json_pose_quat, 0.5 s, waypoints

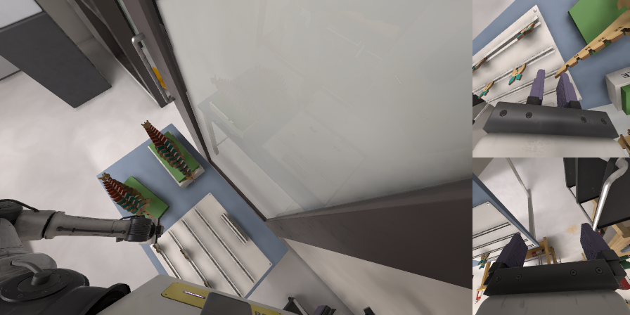R -23 -370 244, -30 7 -95, -62 -77 14, 94. L 106 345 177, -9 6 -99, 95 29 -7, 24. Camera 215 13 980, 36 9 -93, 24 -97 0
{"right": {"position": [-0.023, -0.370, 0.244], "rotation": [0.019, 0.927, -0.340, -0.157], "gripper": 0.094}, "left": {"position": [0.106, 0.345, 0.177], "rotation": [0.052, -0.594, -0.803, 0.003], "gripper": 0.024}}

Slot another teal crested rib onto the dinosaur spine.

{"left": {"position": [0.061, 0.261, 0.145], "rotation": [0.078, -0.800, -0.594, 0.029]}}
